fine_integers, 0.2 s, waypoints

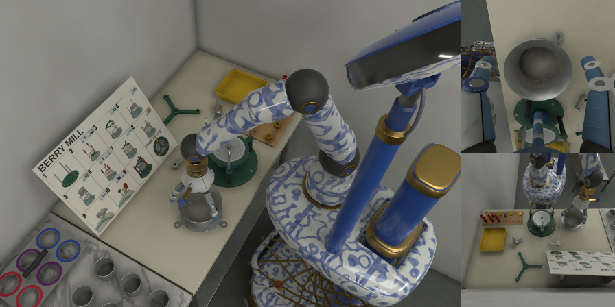R 328 295 105, 0 0 -100, 97 -23 0, 142, tips 0 -82 147, 71 41 147, -71 41 147. Base. Camera -151 711 1222, 38 -44 -82, -75 -66 1
32849,29509,10458,-24652,-19441,-44,14210,0,-8214,14684,7123,4107,14671,-7080,4082,14691,0,0,0

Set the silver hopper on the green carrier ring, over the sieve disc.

32925,29589,9134,-24647,-19443,-48,14210,0,-8251,14614,7111,4112,14677,-7030,4047,14697,-8,18,-1
